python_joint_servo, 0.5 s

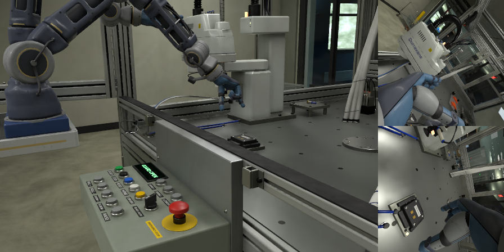R joints -10 46 -17 97 58 -2 -70, 819 -205 153, 3 -36 -93, 100 10 0, 53, tips 13 -5 104, 13 84 105, 5 36 62, -8 34 55. L joints -24 4 2 135 18 -44 98, 675 -67 471, 66 -74 12, -73 -60 34, 81, tips 13 10 103, 18 -89 104, 3 -89 105, -11 -90 102. Torso joints 572. Camera 189 -1198 368, 41 88 -23, 90 -43 -3
right.servo_j([-0.166, 0.804, -0.304, 1.690, 1.013, -0.040, -1.219])
right.gripper.move(0.053)
right.move_thumb(0.013, -0.005, 0.104)
right.move_index(0.013, 0.084, 0.105)
right.move_middle(0.005, 0.036, 0.062)
right.move_ring(-0.008, 0.034, 0.055)
left.servo_j([-0.425, 0.067, 0.028, 2.356, 0.319, -0.771, 1.708])
left.gripper.move(0.081)
left.move_thumb(0.013, 0.010, 0.103)
left.move_index(0.018, -0.089, 0.104)
left.move_middle(0.003, -0.089, 0.105)
left.move_ring(-0.011, -0.090, 0.102)
torso.move(0.572)

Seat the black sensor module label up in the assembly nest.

finish()
